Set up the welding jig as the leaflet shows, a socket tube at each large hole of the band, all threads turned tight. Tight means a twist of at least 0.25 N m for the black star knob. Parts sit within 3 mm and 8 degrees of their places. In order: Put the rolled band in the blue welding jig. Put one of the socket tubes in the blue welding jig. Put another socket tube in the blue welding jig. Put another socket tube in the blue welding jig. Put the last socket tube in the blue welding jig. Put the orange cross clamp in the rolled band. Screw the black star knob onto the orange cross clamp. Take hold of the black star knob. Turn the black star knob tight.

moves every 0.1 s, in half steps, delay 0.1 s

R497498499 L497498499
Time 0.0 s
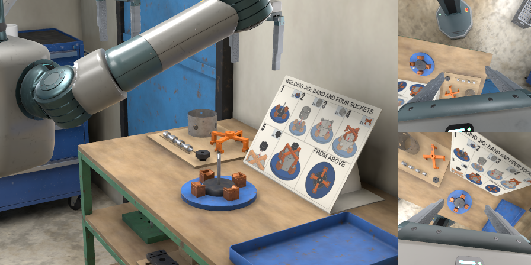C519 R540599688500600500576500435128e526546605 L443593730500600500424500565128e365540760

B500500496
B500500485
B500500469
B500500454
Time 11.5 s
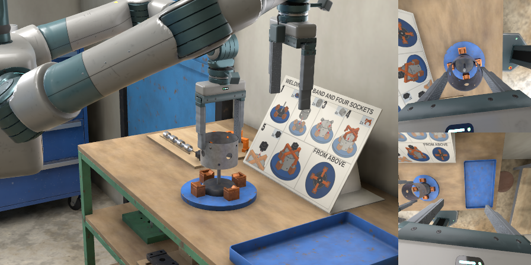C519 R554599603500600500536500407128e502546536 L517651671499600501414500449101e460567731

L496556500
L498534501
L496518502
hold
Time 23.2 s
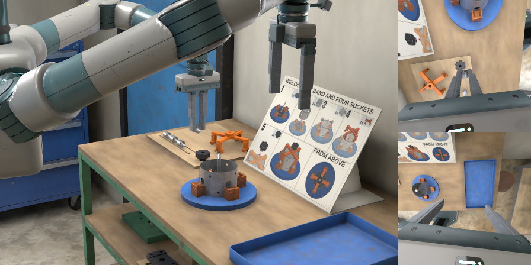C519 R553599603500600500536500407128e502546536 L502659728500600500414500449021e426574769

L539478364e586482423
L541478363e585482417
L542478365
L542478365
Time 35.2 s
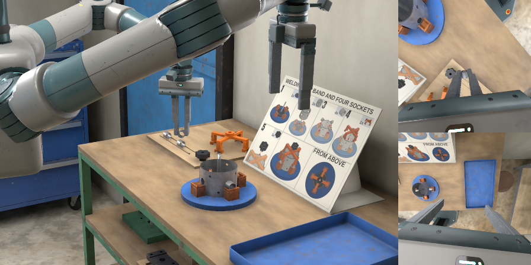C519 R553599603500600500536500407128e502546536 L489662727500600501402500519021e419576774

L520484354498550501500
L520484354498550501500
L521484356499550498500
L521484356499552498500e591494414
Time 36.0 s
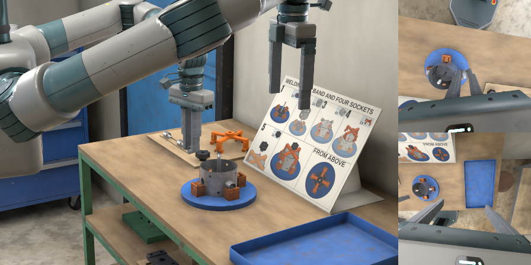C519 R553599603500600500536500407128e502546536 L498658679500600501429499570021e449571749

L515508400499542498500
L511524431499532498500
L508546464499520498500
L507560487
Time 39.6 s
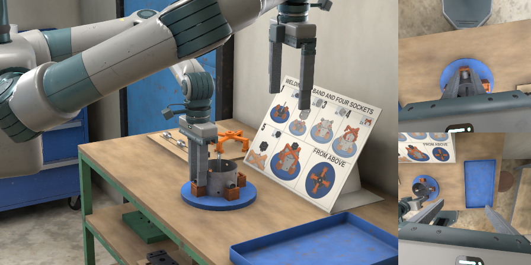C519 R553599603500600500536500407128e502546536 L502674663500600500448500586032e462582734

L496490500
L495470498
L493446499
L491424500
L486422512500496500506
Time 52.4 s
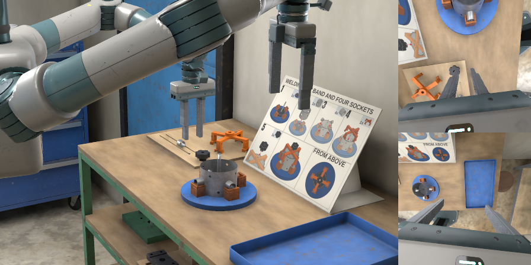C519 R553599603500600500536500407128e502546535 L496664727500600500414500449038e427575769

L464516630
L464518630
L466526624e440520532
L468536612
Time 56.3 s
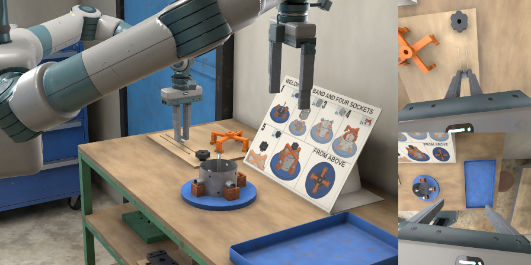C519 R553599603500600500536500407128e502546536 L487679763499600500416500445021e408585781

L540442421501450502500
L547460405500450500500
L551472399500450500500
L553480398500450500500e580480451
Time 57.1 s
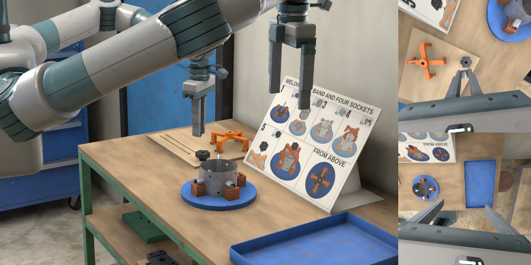C519 R553599603500600500536500407128e502546536 L503664735499600500459500409021e428575769

L553484398499452498500
L553484398499452498500
L552484396500450500500
L552484396500450500500
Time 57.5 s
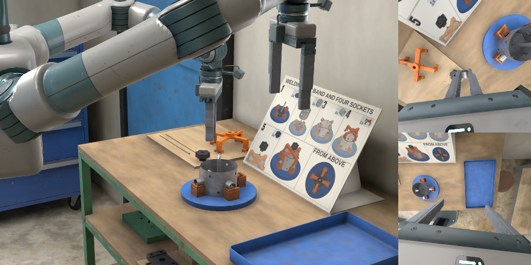C519 R553599603500600500536500407128e502546536 L511662720499600500483500401021e440573759

L552484396500450500500
L553484398499450498500e567488413
L553484398501450497500e565492409
L551484399501450497500e562492407
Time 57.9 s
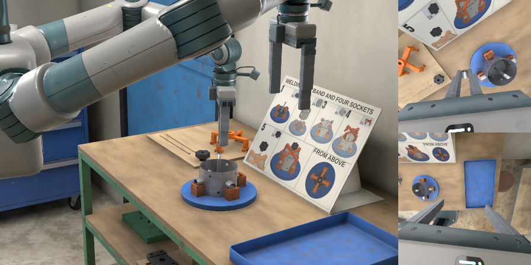C519 R553599603500600500536500407128e502546536 L521660701499600500515500401021e451571746

L548488402499452498500e558502409
L540502416499458498500
L529520435499466498500
L513542460499478498500
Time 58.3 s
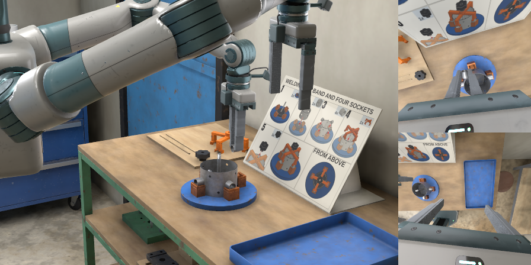C519 R554599603500600500536500407128e502546535 L530658685499600500542500409021e461570731

L501556479
L492562493
L492556497
L492538497
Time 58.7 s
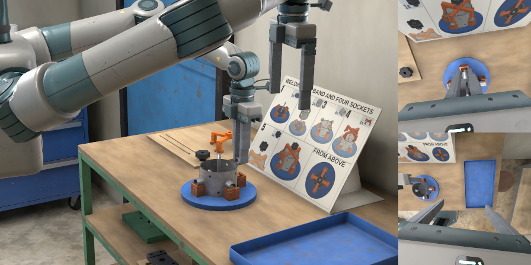C519 R553599603500600500536500407128e502546536 L532666680500600500550500413021e464574727

hold
hold
L496500502
hold
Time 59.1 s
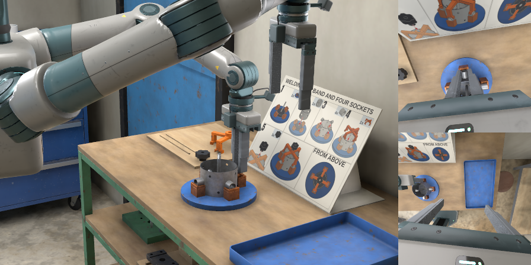C519 R554599603500600500536500407128e502546535 L531671679500600499550499413021e465577727

hold
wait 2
L495498503
hold
hold
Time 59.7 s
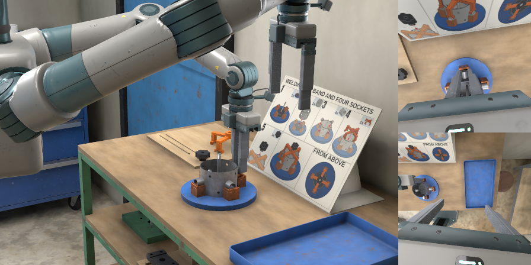C519 R553599603500600500536500407128e502546535 L531671679500600499550499413021e465577727

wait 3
L496500502
L496502502
L496506502
L496510500
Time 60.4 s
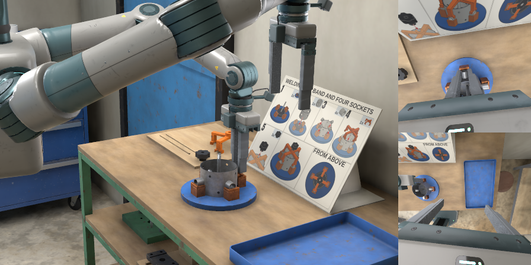C519 R553599603500600500536500407128e502546535 L531672680500600499550499413021e464577728

L497512499
L497512499
L498508501
hold
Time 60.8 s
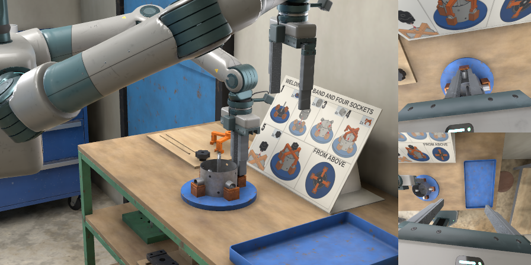C519 R553599603500600500536500407128e502546535 L531674679500600499550500413021e465579727

hold
hold
L496498502500500500511
hold
hold
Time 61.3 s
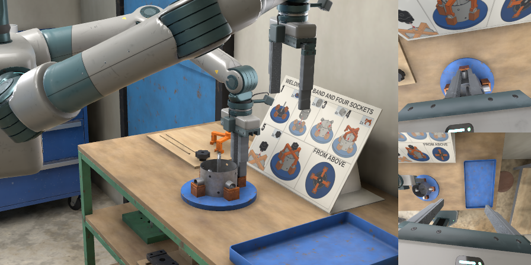C519 R553599603500600500536500407128e502546535 L531674679500600499550499413021e465579727

hold
L498488501
L501470502
L502448504
L504430507
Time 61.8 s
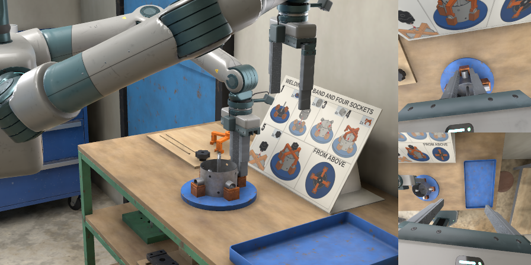C519 R554599603500600500536500407128e502546535 L531673680500600499550500413032e465578727

L503426519500500500519
L502434538
L497454567500502500500
L494474596
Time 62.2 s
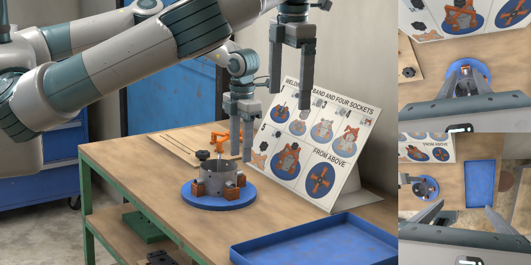C519 R553599603500600500536500407128e502546535 L532662682500600500550500413051e463573729

L491488620500504500500
L490498632
L488500637e463512562
L488502637501502502500e463512555
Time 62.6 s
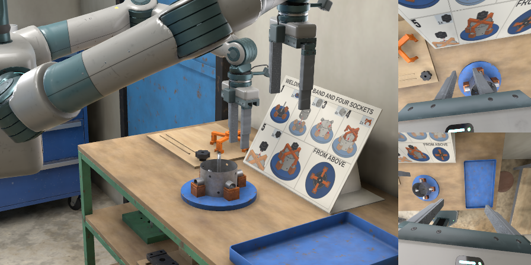C519 R553599603500600500536500407128e502546536 L531659699500600499549499413051e457572739

L488500637e465512550
L489500639502504499500
L489502639
L489502639
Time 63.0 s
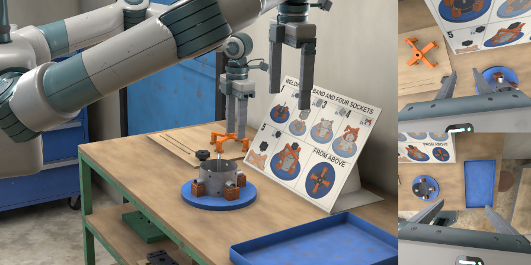C519 R553599603500600500536500407128e502546535 L529659722499600499547500412051e450573748

L489504639500502500500
L488504637
L489512630500504500500
L489524617
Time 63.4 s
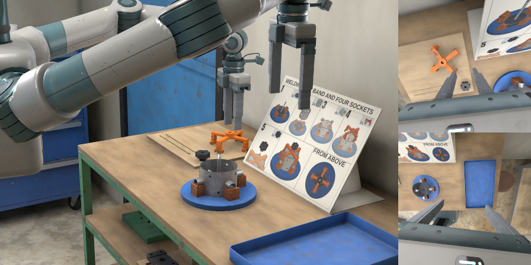C519 R553599603500600500536500407128e502546535 L528660745500600499546499411051e444577756

L492534592
L493540560502502499500
L496534531
L496522513502502499500
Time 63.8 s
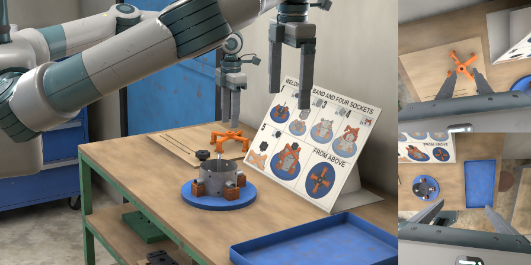C519 R553599603500600500536500407128e502546535 L526665761500600499545499410051e442582759

hold
hold
hold
hold
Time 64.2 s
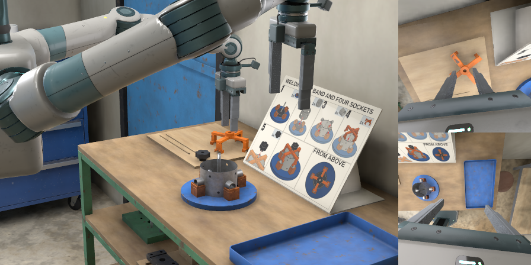C519 R553599603500600500536500407128e502546535 L526668763500600499544500410051e442584759

hold
L499496498
hold
L498496496
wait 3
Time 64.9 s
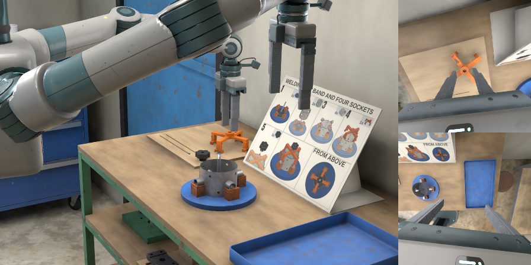C519 R553599603500600500536500407128e502546535 L526668763500600500544500410051e442584759

L498510501
L498520501
L500528500
L500528500
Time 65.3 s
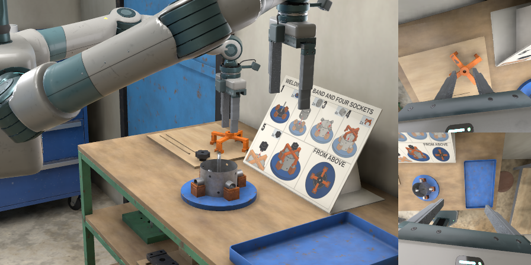C519 R553599603500600500536500407128e502546535 L526670763500600500544500410051e442585759

L497520499
L497512499
hold
hold
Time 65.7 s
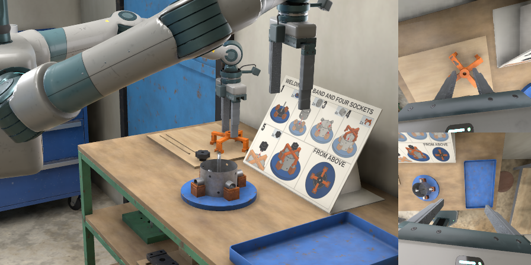C519 R553599603500600500536500407128e502546535 L526674763500600500544500410051e443587759

hold
L497498499500500500460
L497498499500500500460
L497498499500500500466
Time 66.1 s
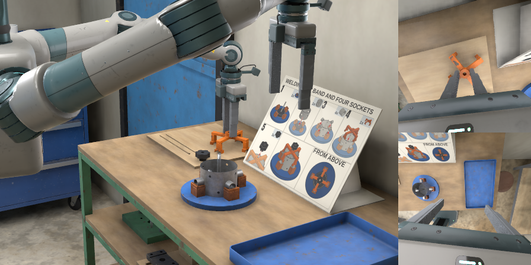C519 R553599603500600500536500407128e502546535 L526674763500600500544500410029e443587759

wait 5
L496478497500502500500
L495454494500504500500
L492426480500508500500e498458496
L485410458500512500500e492442497
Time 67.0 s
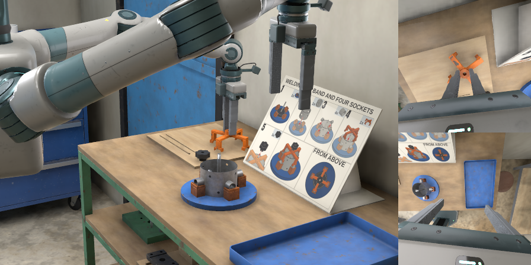C519 R554599603500600500536500407128e502546535 L526671763500600500543500410029e442586759

L472410424500516500500
L464420397500516500500
L457436376500516500500
L456452365500516500500
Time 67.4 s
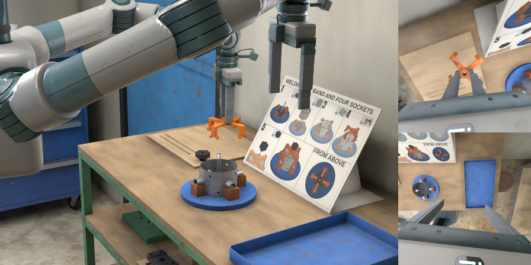C519 R553599603500600500536500407128e502546535 L523657750500600500535500406029e439576760

L458460359498518501500
L462462358498518501500
L468460357498518501500
L476460355500516500500
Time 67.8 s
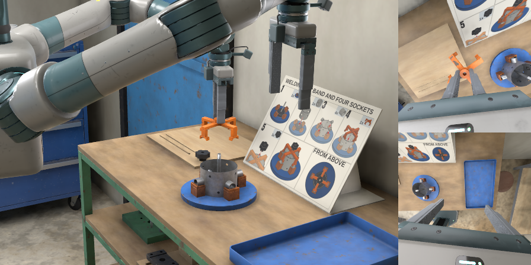C519 R553599603500600500536500407128e502546535 L517651728500600500526500403029e438569759

L482462354500516500500e545468443
L490462352500518500500e551468433
L495462353498518501500e554472427
L501462355498518501500e557474418
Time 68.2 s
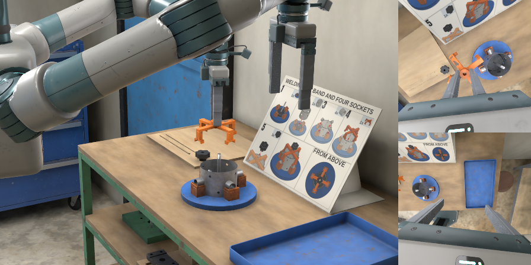C519 R553599603500600500536500407128e502546536 L515646704500600500516500401029e443563752

L504462358500516500500
L505466364500516500500
L504480383500516500500
L503500410497514499500
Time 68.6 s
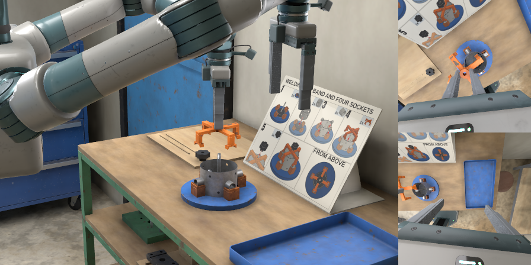C519 R554599603500600500536500407128e502546535 L516640681499600501507501400029e452558738

L500526444
L499546473
L497556490500502500500
L497552499
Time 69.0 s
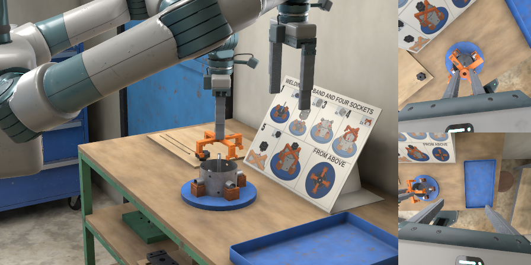C519 R554599603500600500536500407128e502546536 L517645671500600500502500400029e458560731

L496536500
hold
hold
hold
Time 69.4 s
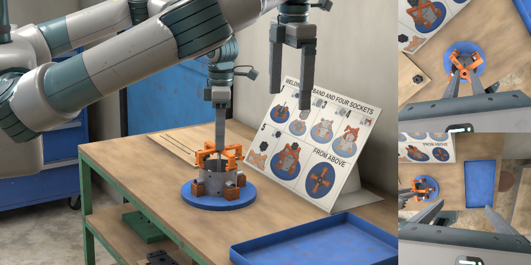C519 R554599603500600500536500407128e502546535 L517652671499600500501500400029e459564731

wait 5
L496494502
hold
hold
L496496502
L496498502
L496502502
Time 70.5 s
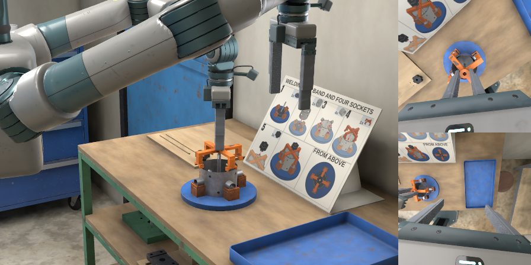C519 R554599603500600500536500407128e502546535 L517652671499600500501500400029e459564731

L496506502
L496508502
L496510500
L496510500
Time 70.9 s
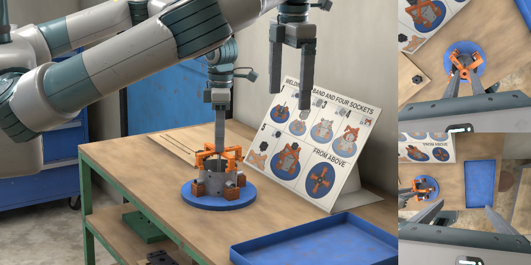C519 R554599603500600500536500407128e502546535 L517653671499600500501500400029e459565731

L496510500
L496508502
L498510501
L498510501
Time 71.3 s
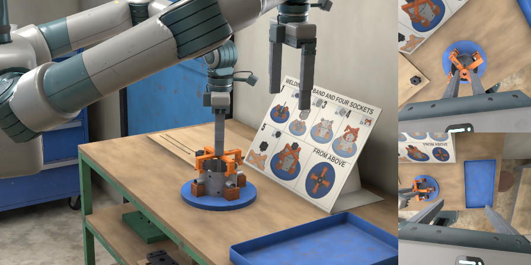C519 R554599603500600500536500407128e502546535 L516656671499600500501500400029e460566731

L498510501
L496510502
L496510502
L496510500
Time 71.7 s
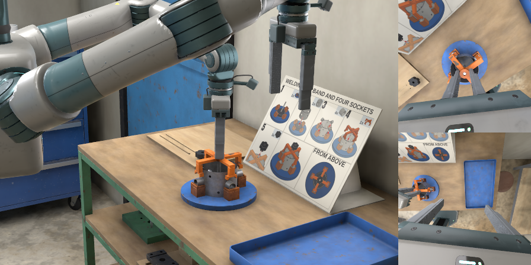C519 R554599603500600500536500407128e502546535 L517658671499600500501500400029e460568731

L496510500
L497510499
L498508501
L496506502
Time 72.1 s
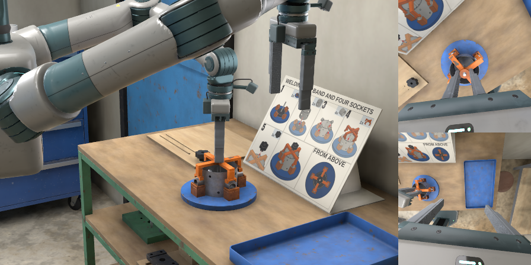C519 R554599603500600500536500407128e502546535 L517661671499600500501500400029e461569731

hold
hold
hold
L496500502500500500513
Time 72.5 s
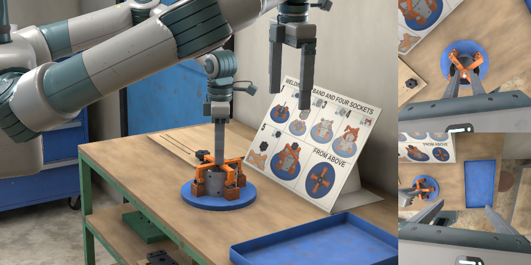C519 R554599603500600500536500407128e502546535 L517662671500600500501500400029e461570731

hold
hold
hold
L498492501
L498476501
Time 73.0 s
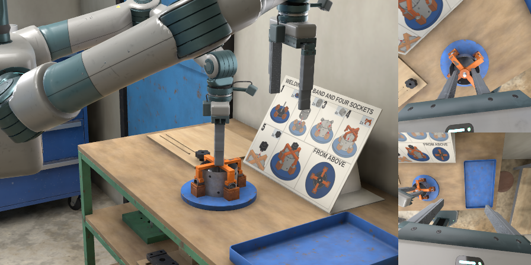C519 R553599603500600500536500407128e502546535 L516662671500600500501500400042e461570731

L496456502500500500522
L496444509e489468501
L492444520500494500500
L489460544500480500500
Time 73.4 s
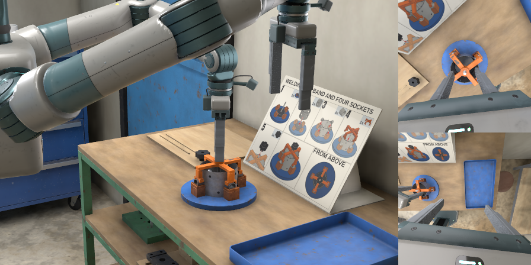C519 R554599603500600500536500407128e502546536 L517657671500600500501500400064e460567731

L485480571500466500500
L480506599500456500500
L476522619500454500500
L473532629500452500500
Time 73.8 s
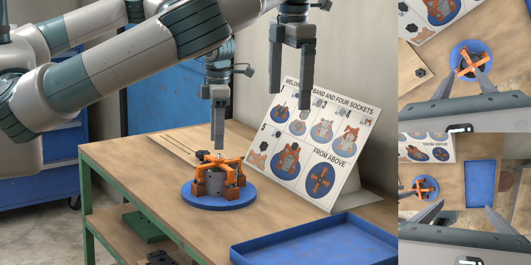C519 R553599603500600500536500407128e502546536 L515653681500600500516500401064e455563738

L472534632500452500500
L472536632500454500500
L472536632500454500500e445520567
L472538632500454500500
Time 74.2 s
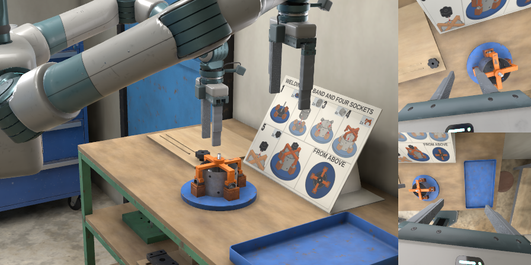C519 R553599603500600500536500407128e502546536 L511658702500600499542500409064e445566751

L475542628502452499500
L476550619502452499500
L479558601503452501500
L484558569500454500500
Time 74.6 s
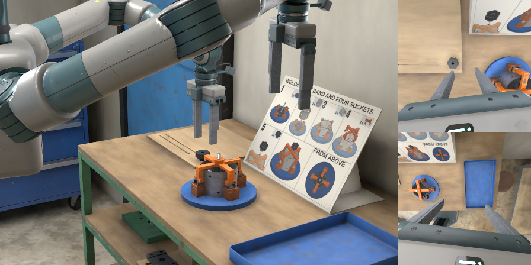C519 R553599603500600500536500407128e502546535 L506665723500600499565500424064e435570762

L490548541500458500500
L495530516500472500500
L497514506
hold
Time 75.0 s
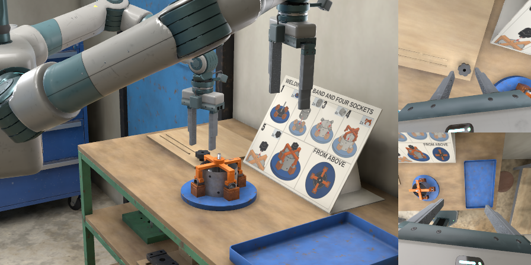C519 R553599603500600500536500407128e502546536 L504674732500600499581500442064e432575765

hold
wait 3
L499498498
hold
hold
